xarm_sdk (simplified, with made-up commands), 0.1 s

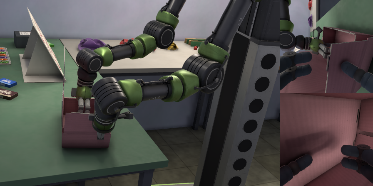R 561 91 22, 11 59 -80, -1 80 60, 44, tips 0 -31 129, 12 31 131, -12 31 131. L 521 237 147, -7 -94 -33, 2 33 -94, 45, tips 0 32 129, 12 -30 131, -12 -30 131. Base. Camera 704 1233 650, -27 -88 -38, -96 24 13
right.set_servo_cartesian([560.5, 90.6, 22.4, 143.2, 5.5, 176.9])
right.set_gripper_position(299)
right.move_thumb(0.0, -30.7, 129.5)
right.move_index(11.5, 30.7, 130.6)
right.move_middle(-11.5, 30.8, 130.9)
left.set_servo_cartesian([521.3, 237.3, 146.6, -109.4, -0.2, 175.9])
left.set_gripper_position(305)
left.move_thumb(0.0, 32.0, 129.3)
left.move_index(11.5, -30.3, 130.8)
left.move_middle(-11.5, -30.5, 130.5)
base.move(0.0, 0.0, 0.0)

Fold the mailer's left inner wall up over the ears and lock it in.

right.set_servo_cartesian([557.2, 92.3, 12.8, 142.3, 5.0, 176.9])
right.set_gripper_position(392)
right.move_thumb(0.0, -44.6, 134.5)
right.move_index(11.5, 30.8, 131.2)
right.move_middle(-11.5, 30.7, 131.3)
left.set_servo_cartesian([520.2, 185.2, 155.5, -107.7, 0.0, 175.9])
left.set_gripper_position(303)
left.move_thumb(0.0, 31.2, 128.7)
left.move_index(11.5, -30.3, 130.7)
left.move_middle(-11.5, -30.8, 131.0)
base.move(0.1, -0.1, 0.0)
